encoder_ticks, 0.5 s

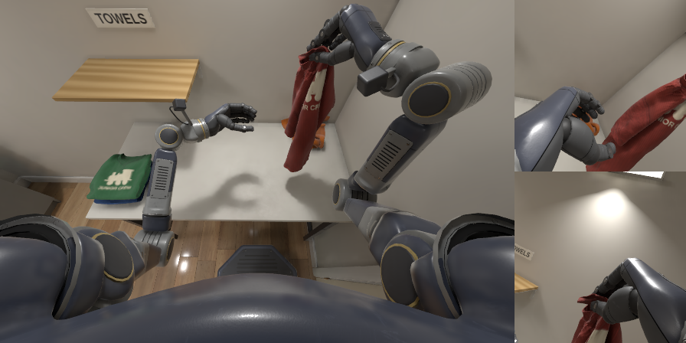R joints 15 46 -5 125 40 -82 10, 500 -121 511, 63 49 -61, 63 14 76, 0, tips 14 37 125, 21 50 126, 4 49 126, -13 47 122, -27 49 109. L joints 38 22 -41 100 80 -59 30, 501 19 316, -11 -98 -16, -99 12 0, 50, tips 15 -15 125, 21 -79 126, 4 -80 125, -13 -80 122, -27 -82 109. Torso joints 630. Base. Head 0 60. Camera 100 0 694, 50 0 -87, 0 -100 0
2221,2574,1988,3475,2508,1111,2162,0,14,37,125,21,50,126,4,49,126,-13,47,122,-27,49,109,2478,2303,1576,3180,2953,1374,2390,50,15,-15,125,21,-79,126,4,-80,125,-13,-80,122,-27,-82,109,630,0,0,2048,2047,2730

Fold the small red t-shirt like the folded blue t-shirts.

2241,2594,2028,3358,2745,1118,2033,0,18,67,111,19,33,118,5,40,121,-13,48,122,-27,49,109,2484,2337,1594,3174,3000,1338,2398,51,15,-13,125,21,-79,126,4,-79,125,-13,-79,122,-27,-82,109,630,0,0,2048,2046,2728
